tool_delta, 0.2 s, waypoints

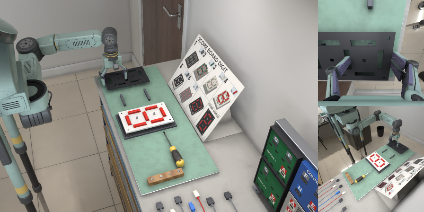R -220 1080 1388, 1 100 0, -94 1 -33, 101. Base. Camera 1115, 0 67 74, 100 0 0

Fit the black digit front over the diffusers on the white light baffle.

R500500498499501499494 B500500500
